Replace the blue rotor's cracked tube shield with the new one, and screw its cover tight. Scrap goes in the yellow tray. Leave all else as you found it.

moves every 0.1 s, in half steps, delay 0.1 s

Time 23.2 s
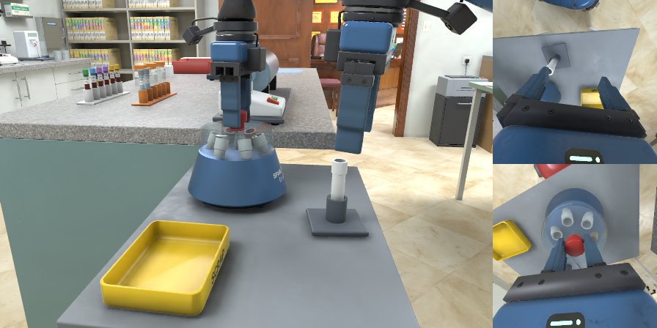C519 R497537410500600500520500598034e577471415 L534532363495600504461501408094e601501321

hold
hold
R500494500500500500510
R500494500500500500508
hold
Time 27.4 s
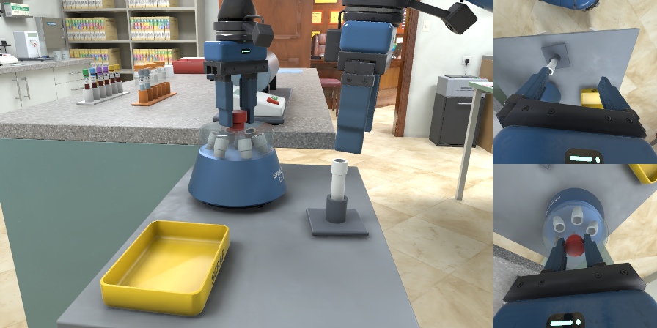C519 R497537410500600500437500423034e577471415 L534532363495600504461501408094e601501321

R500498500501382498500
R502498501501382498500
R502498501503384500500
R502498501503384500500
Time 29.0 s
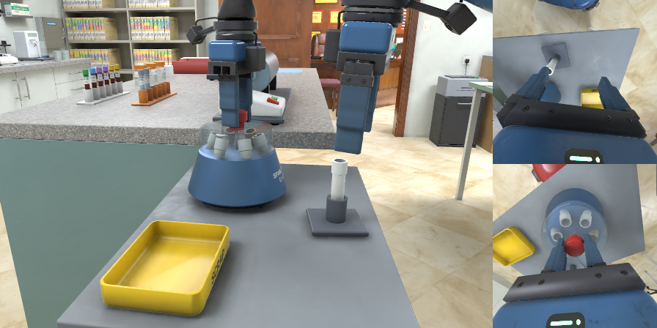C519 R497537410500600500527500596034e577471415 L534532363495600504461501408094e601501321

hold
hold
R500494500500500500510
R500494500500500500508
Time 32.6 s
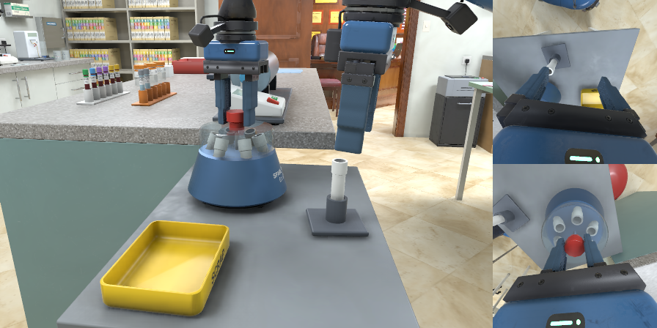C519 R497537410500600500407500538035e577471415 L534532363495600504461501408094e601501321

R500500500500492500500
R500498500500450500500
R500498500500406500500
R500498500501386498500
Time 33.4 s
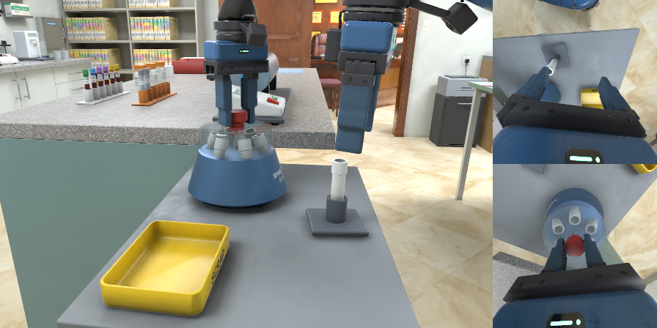C519 R497537410500600500428500431034e577471415 L534532363495600504461501408094e601501321

R500498500501382498500
R502496501501382498500
R502496501503384500500
R500496500503384500500
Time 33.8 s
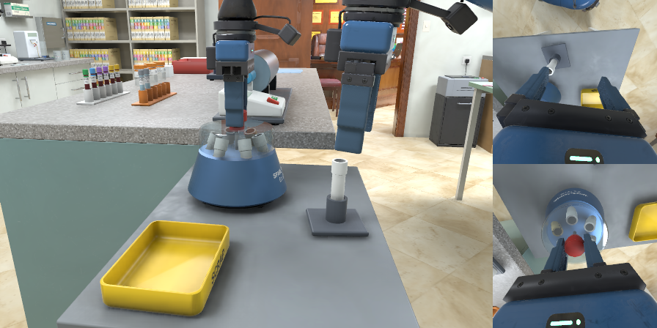C519 R497537410500600500510500400034e577471415 L534532363495600504461501408094e601501321

R500496500503382500500
R500496500502382501500
R500496500502384501500
R500496500502384501500
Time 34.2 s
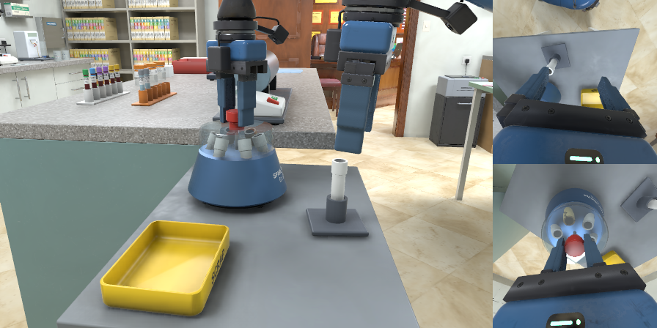C519 R497537410500600500584500446034e576471415 L534532363495600504461501408094e601501321

R500496500502382501500
R500494500502382501500
R500494500502384501500
R500494500500384500500
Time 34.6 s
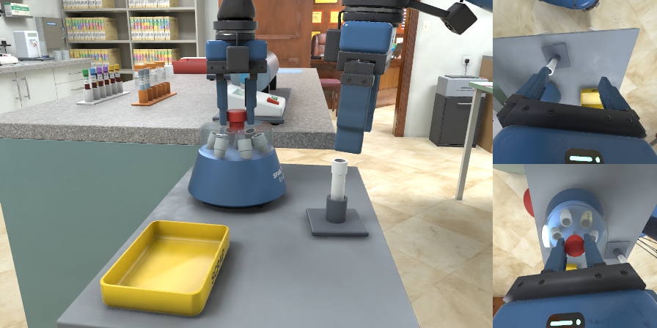C519 R497537410500600500595500532034e577471415 L534532363495600504461501408094e601501321

R500494500500382500500
R500494500500382500500
R500494500500392500500
R502496501500432500500
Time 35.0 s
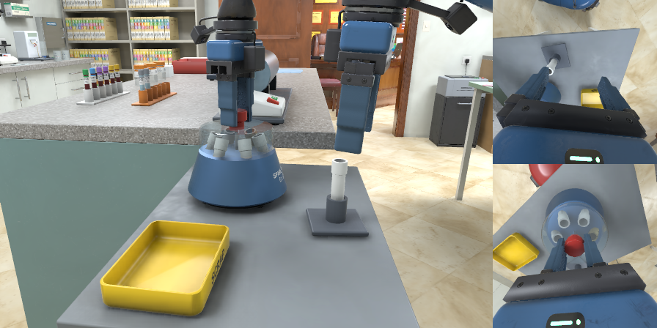C519 R497536410500600500535500594034e576471415 L534532363495600504461501408094e601501321

hold
hold
hold
hold
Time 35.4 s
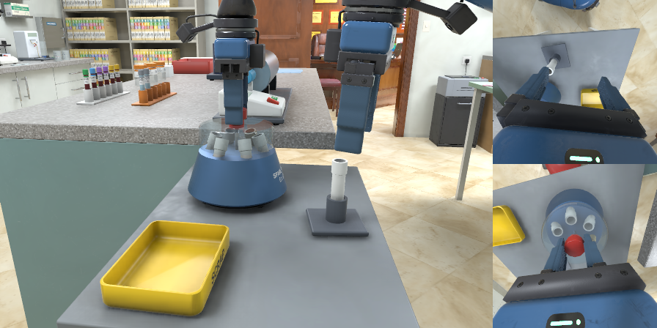C519 R497536410500600500516500599034e577471415 L534532363495600504461501408094e601501321

hold
R501498498
hold
R501498498
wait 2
R500488500
R500476500
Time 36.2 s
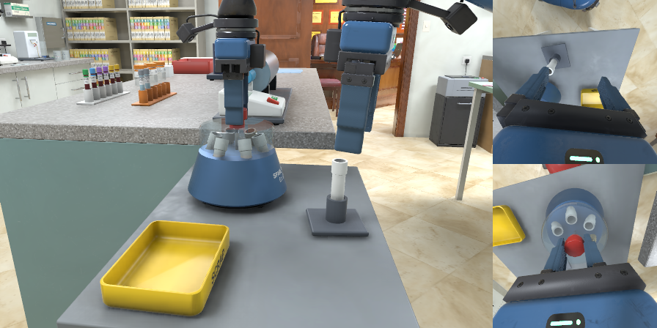C519 R497535410500600500516500599034e577471415 L534532363495600504461501408094e601501321

R501460498
R506450502
R525456516500504500500
R547472535500508500500
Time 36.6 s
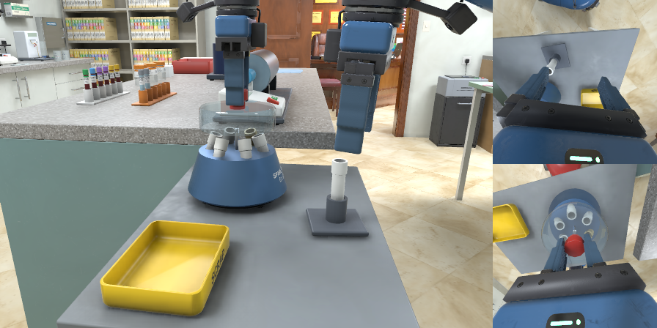C519 R499526411499600500518500598034e579474416 L534532363495600504461501408094e601501321

R566488549501512498500
R578496556501516498500 L500500503499498502460
R583500559500518500500 L492500517500490500460
R582500561500516500500 L484500535501478498460
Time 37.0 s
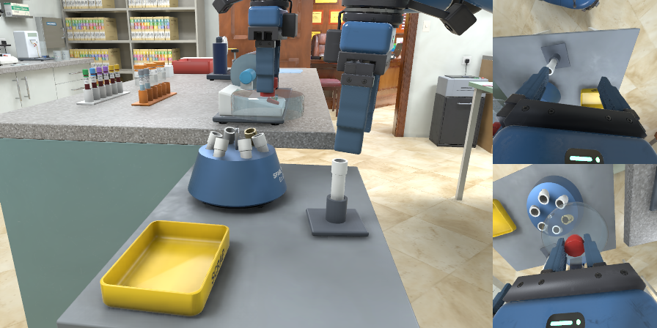C519 R515525423499600501528500596034e593485421 L533532365494600503465501406085e599501322

R582500561500516503500 L469502559501462498460
R579500561501516506500 L458502581501446496462
R579502561501516508500 L452502591501440496500
R579502561503516510500 L451502593501440496500
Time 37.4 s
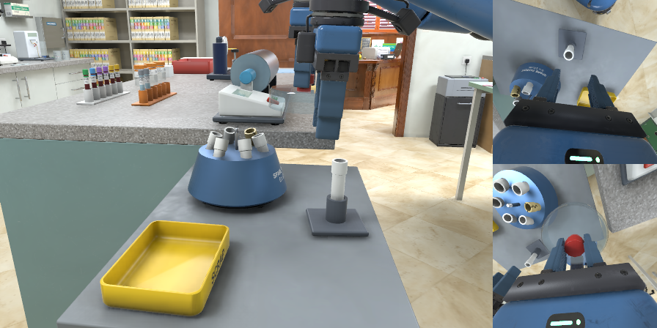C519 R532525436494600501540501592034e610494425 L524533381496600502501502400054e586498332

R576500559504516508500 L451500596502438497500
R569498551502516507500 L452500594501438498500
R550500537502512504500 L451502593501438498500
R531500523502506501500 L449502592501438498500
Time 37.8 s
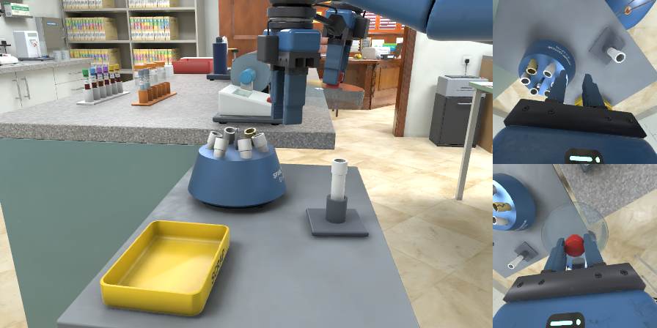C519 R547525448489599504549502587034e624498425 L514533402498600500547501412032e572491348

R514500511 L450502590500440497500
L455506581500446497500
L472514551500466500500
L490520520502486501500
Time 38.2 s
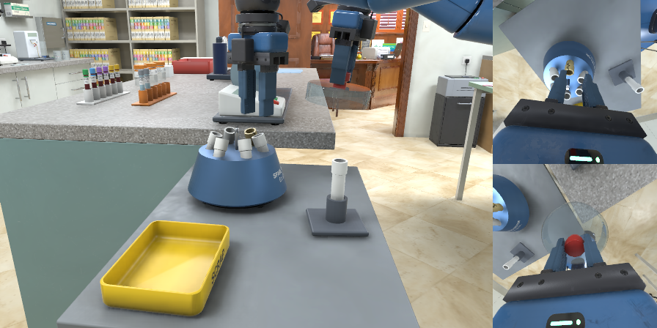C519 R548525449489599504550502587034e625498425 L504535418500600499576499435032e561479362

L499518502
L500510497
L501504498502500501500
hold
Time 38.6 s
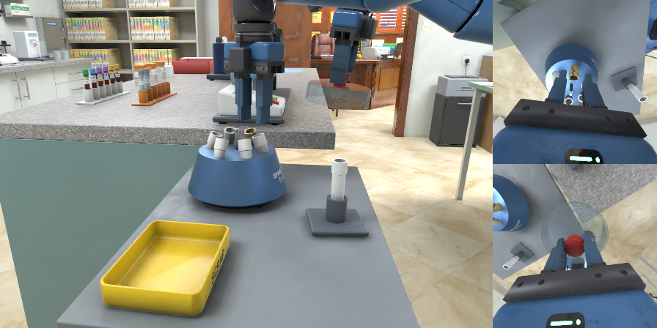C519 R549525449489599504550502587034e625498425 L504538419500600500577500436032e561479362

hold
hold
R500498500
R500498500
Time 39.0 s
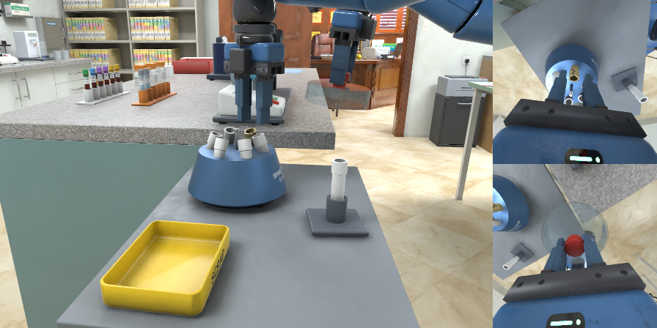C519 R548525449489599504550502587034e625498425 L504538419500600500577500436032e561479362

R500498500
hold
hold
L500508500
L500518500
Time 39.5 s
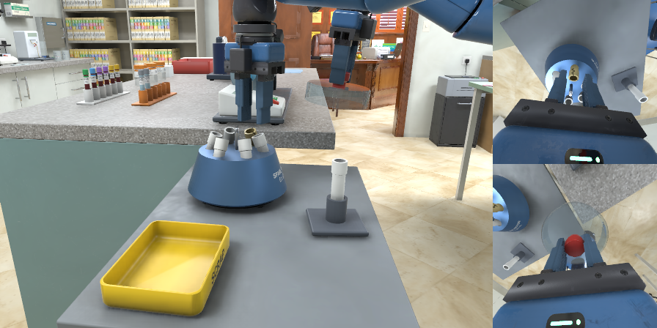C519 R548525449489599504550502587034e625498425 L504538419500600500577500436032e561479362

L500530500
L501536498
L500530500
L500520500
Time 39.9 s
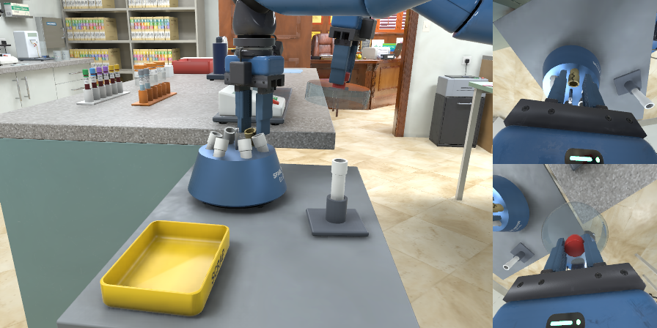C519 R548525449489599504550502587034e625498425 L504545419500600500577500436032e560478362

R500498500
L500502500
L500500500500500500468
hold
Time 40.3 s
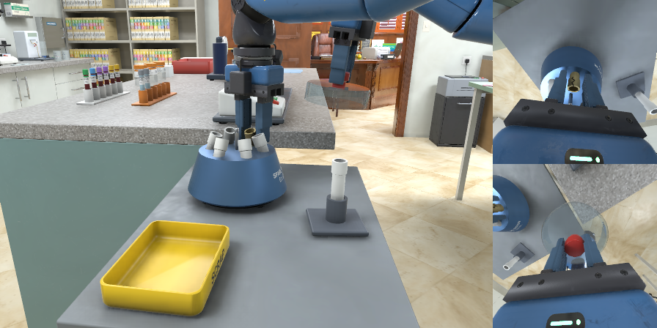C519 R548525449489599504550502587034e625498425 L504547419500600500577500436032e560478363

hold
hold
hold
hold
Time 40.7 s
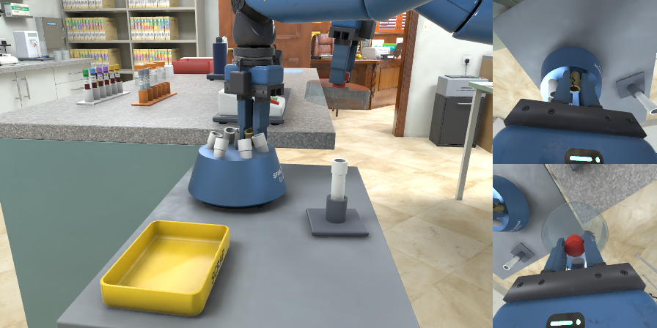C519 R548525449489599504550502587034e625498425 L504547419500600500577500436021e560478363

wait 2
L500490497
L496476492
L491460488
L489448484
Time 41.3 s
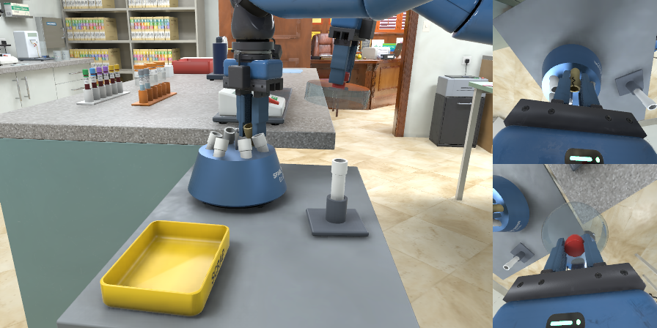C519 R548525449489599504550502587034e625498425 L503542418500600500577500436021e560479361

L488442483
L488440483503498500500
L490432490512490501500
L494428491520482503500
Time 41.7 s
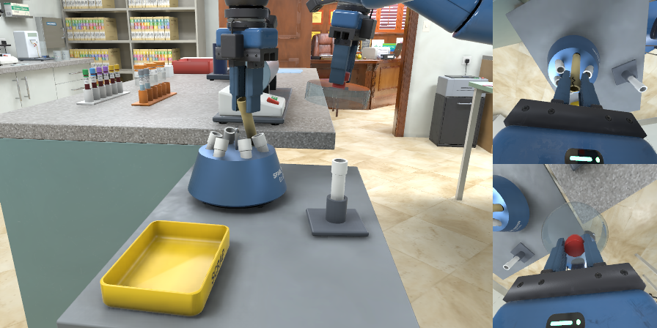C519 R548525449489599504550502587034e625498425 L500529415499600504579504439021e560480359

L490444470526478502500
L483464442528476499500
L475480419531476498500
L472490410531476498500
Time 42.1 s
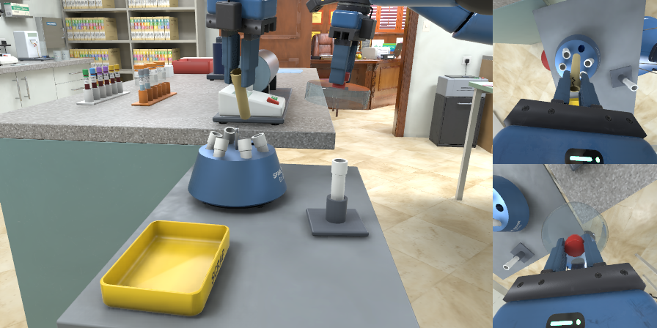C519 R548525449489599504550502587034e625498425 L497519403496597525588515456021e563487346

L472494407530476497500
L472496407531476495500
L474508411532476494500
L476522418530478493500
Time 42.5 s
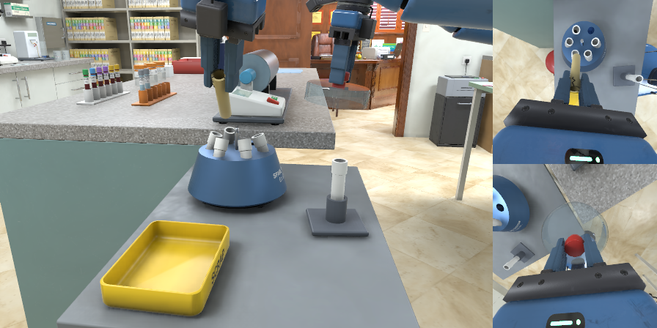C519 R548525449489599504550502587034e625498425 L491519383492588546595520477021e567493332

L477538423530478493500
L478550426532478491500
L478558426533480489500
L478562426531482488500
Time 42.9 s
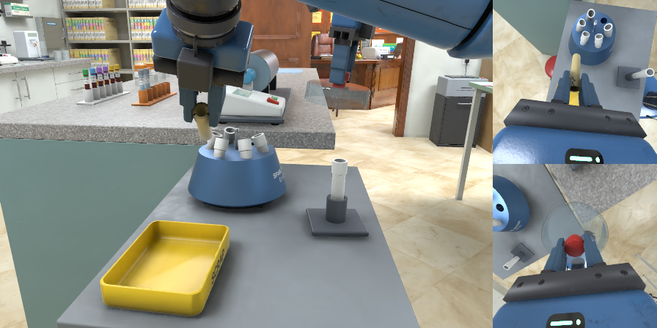C519 R548525449489599504550502587034e625498425 L486529366489575565599516497021e571495322

L479562427531482488500
L478560429531482488500
L480558433530484487500
L483554440525488486500
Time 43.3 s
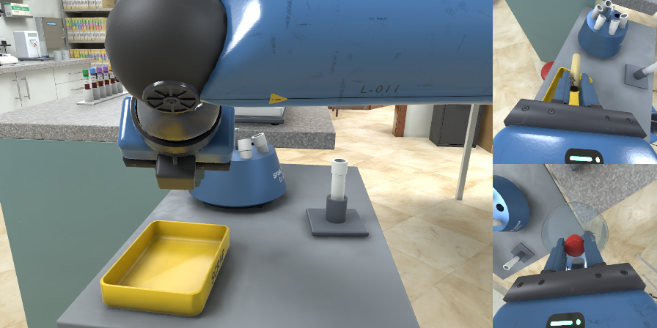C519 R548525449489599504550502587034e625498425 L481543351487558580599505513021e567493315

L489544462516492492500
L496532485
L501520498
L502510501
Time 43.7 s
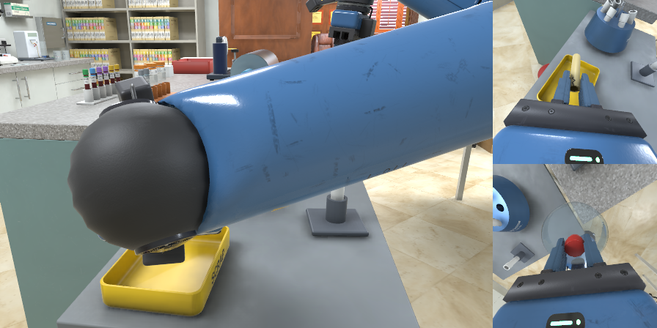C519 R548525449489599504550502587034e625498425 L480551345485553584599501517021e561490311

hold
L503502500
hold
hold
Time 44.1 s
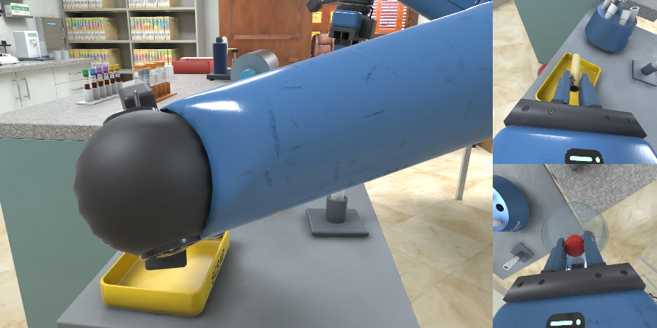C519 R548525449489599504550502587034e625498425 L480552346486553584599501517021e561490311

L500508500
L502520501
L502536501
L501544498
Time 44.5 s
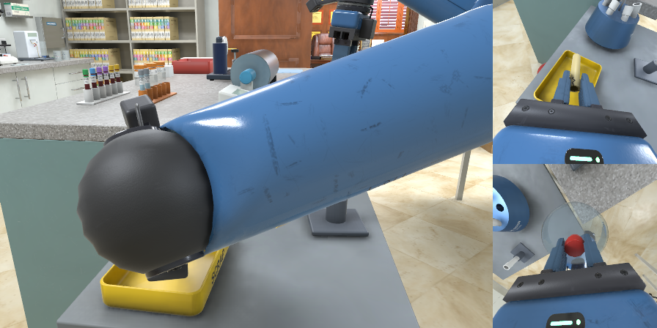C519 R548525449489599504550502587034e625498425 L480556346486553584599501516021e558489311

L501536498
L501522498500500500510
L501510498
L500502500
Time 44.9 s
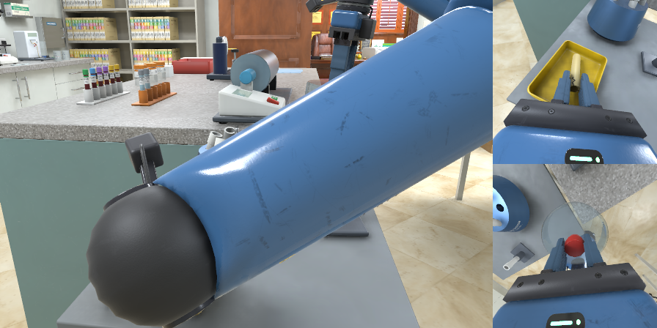C519 R548525449489599504550502587034e625498425 L480562345486552584599501516021e553486310

hold
hold
hold
hold
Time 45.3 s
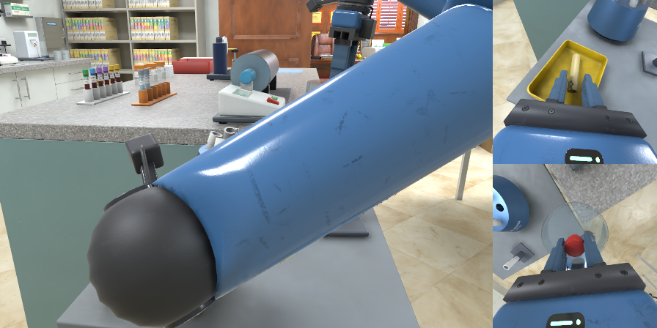C519 R548525449489599504550502587034e625498425 L480562346486553584599501516031e553486310

hold
L501480498
L503460500497500500500
L514454508491502506500
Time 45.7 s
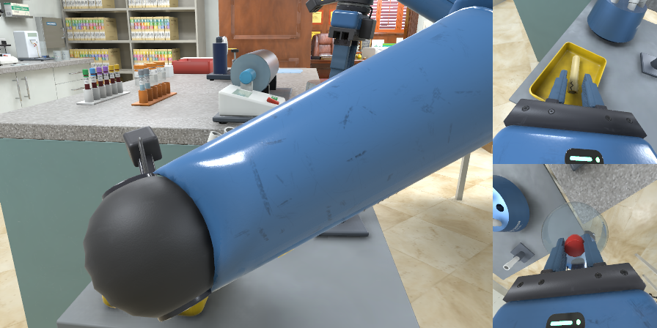C519 R548525449489599504550502587034e625498425 L480558345486554583599501516031e558489311

L524456518484506511500
L532458521478508513513
L543464529470512517500
L553470537461516523500
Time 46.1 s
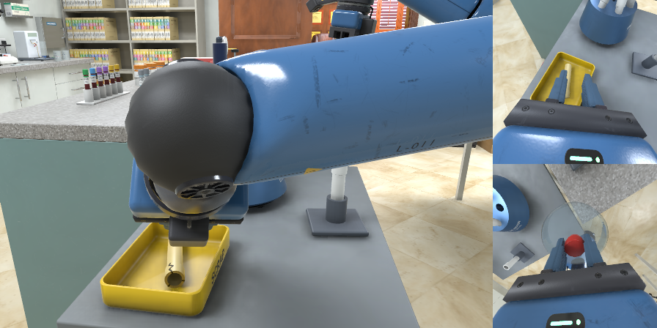C519 R548525449489599504550502587034e625498425 L487549350484566573599513509031e575496316

L562470541454520525500
L569466544449524525500
L574464548445528524500
L575468546445530521500
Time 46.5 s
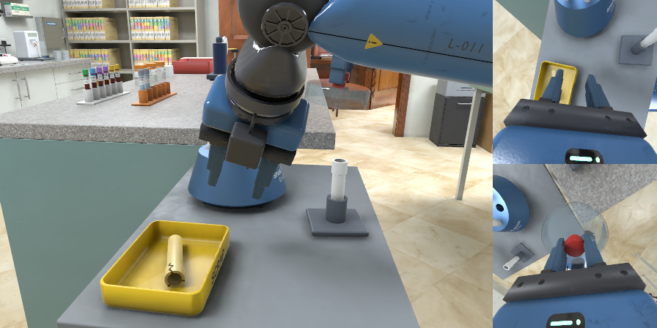C519 R548525449489599504550502587034e625498425 L502542360481587546594530483044e592500321

L575476546444530518500
L575482546442532514500
L577486547443532510500
L579488548442532507500
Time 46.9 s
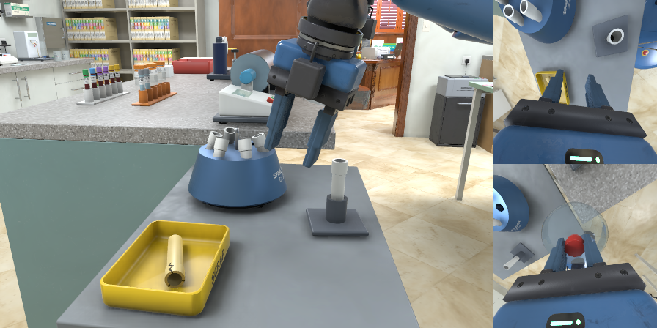C519 R548525449489599504550502587034e625498425 L519537370476597510582525449044e598500322

L576490549443532503500
L571492545447530498500
L552502531462520497500
L524516515482510497500
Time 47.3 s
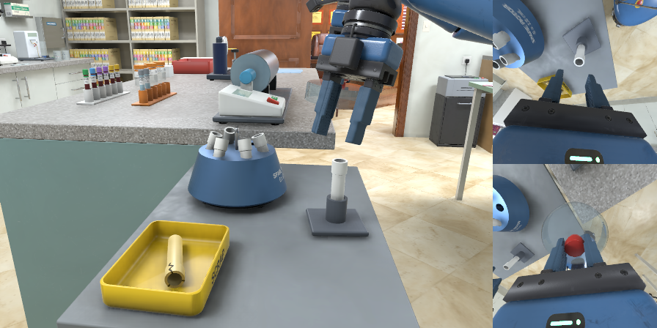C519 R548525449489599504550502587034e625498425 L534536380474594479569503427044e595500329

L506520502
L501516498
hold
L500504500500500500500
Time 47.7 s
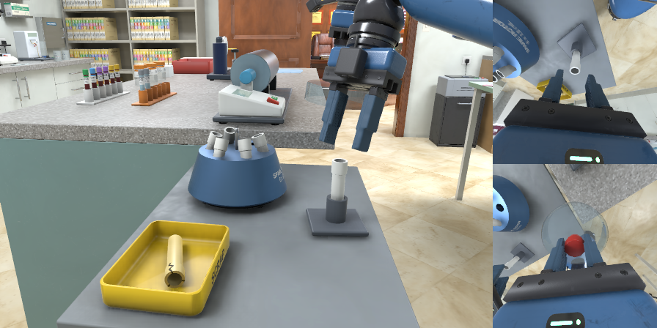C519 R548525449489599504550502587034e625498425 L535539380474594477568500426044e595500330

hold
hold
hold
L500508500
